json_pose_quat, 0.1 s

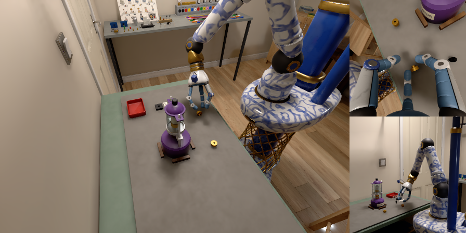R 428 -85 84, 19 56 -80, 31 -81 -50, 38, tips 0 -27 146, 23 13 147, -23 13 147. Base. Camera 804 342 567, -35 -62 -70, -86 51 -2
{"arm": {"position": [0.428, -0.085, 0.084], "rotation": [0.282, -0.942, -0.124, -0.136], "gripper": 0.038, "thumb": [0.000, -0.027, 0.146], "index": [0.023, 0.013, 0.147], "middle": [-0.023, 0.013, 0.147]}, "base": [0.000, 0.000, 0.000]}

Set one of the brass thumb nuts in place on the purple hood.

{"arm": {"position": [0.424, -0.093, 0.075], "rotation": [0.345, -0.933, 0.040, -0.099], "thumb": [0.000, -0.026, 0.146], "index": [0.023, 0.014, 0.147]}}
